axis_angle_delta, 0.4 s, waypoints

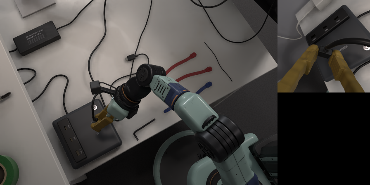R 285 -326 145, 71 3 -71, -56 -59 -58, 20. Camera 252 -177 895, -13 -22 -97, -88 48 1

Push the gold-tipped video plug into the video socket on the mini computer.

position: 3.8 2.1 -0.2; rotation: -0.72 -0.07 0.69 36.3; gripper: 0.0
